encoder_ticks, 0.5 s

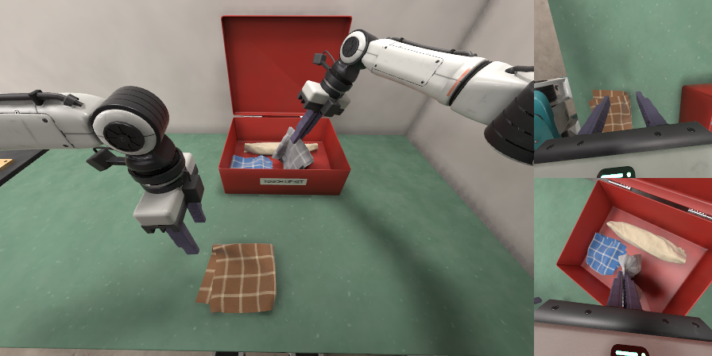R joints 98 20 -96 51 115 -75 -172, 643 -89 948, 11 39 -91, 37 -87 -33, 4. L joints 105 44 -98 126 100 -86 -7, 345 153 911, -1 0 -100, 100 5 -1, 61. Torso joints 308. Base. Head 0 46. Camera 151 1 1278, 70 0 -72, 0 -100 0
3162,2273,953,2625,3357,1200,89,4,3243,2553,927,3484,3188,1074,1971,61,308,0,0,2048,2049,2569

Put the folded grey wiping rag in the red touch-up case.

3122,2297,989,2645,3298,1200,80,4,3242,2553,926,3484,3186,1075,1971,61,309,0,0,2048,2050,2570
